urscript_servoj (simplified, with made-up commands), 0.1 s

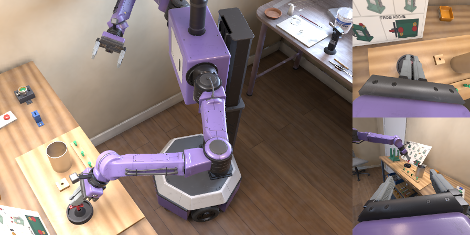R joints 109 73 68 140 40 -5 33, 413 -28 1109, 35 94 -7, 89 -30 35, 94. L joints 89 86 92 96 63 59 1, 595 510 989, 67 3 -74, 5 -100 0, 8. Torso joints 720. Base. Camera 420 1201 2181, -15 -62 -77, -97 22 1
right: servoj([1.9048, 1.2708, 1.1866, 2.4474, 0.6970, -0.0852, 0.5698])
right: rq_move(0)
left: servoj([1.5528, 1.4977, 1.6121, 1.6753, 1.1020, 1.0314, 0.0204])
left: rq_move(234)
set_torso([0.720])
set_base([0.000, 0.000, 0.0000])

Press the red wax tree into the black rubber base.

left: servoj([1.5510, 1.4973, 1.6099, 1.6737, 1.1036, 1.0279, 0.0212])
left: rq_move(239)
set_base([0.000, 0.000, 0.0001])
